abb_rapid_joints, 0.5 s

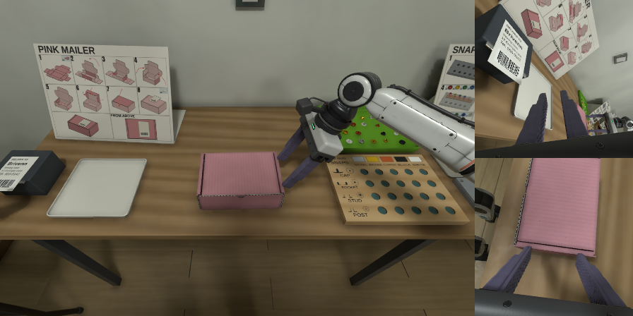R joints 62 36 -64 84 85 -81 -51, 518 -128 881, -1 39 -92, 100 2 0, 80. L joints -25 61 30 64 140 -77 -17, 414 548 939, 72 -63 -29, 9 -33 94, 24. Torso joints 383. Base. Head 0 49. Camera 146 0 1349, 66 0 -75, 0 -100 0
T_ROB_R: MoveAbsJ [62.2,36.5,-63.6,84.0,84.7,-81.4,-50.6], vmax, fine, tool0;
T_ROB_R: g_MoveTo 79.7;
T_ROB_L: MoveAbsJ [-24.6,60.7,30.1,64.2,139.9,-76.6,-16.5], vmax, fine, tool0;
T_ROB_L: g_MoveTo 24.2;
Set_torso [383.0];
Set_base [0.0,0.0,0.0];
Set_head [0.0,48.8];

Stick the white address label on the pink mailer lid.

T_ROB_R: MoveAbsJ [61.5,36.2,-64.6,83.9,83.3,-80.6,-50.3], vmax, fine, tool0;
T_ROB_R: g_MoveTo 79.9;
T_ROB_L: MoveAbsJ [-1.5,64.8,8.6,37.4,136.8,-80.0,1.7], vmax, fine, tool0;
Set_base [-0.1,0.0,0.0];
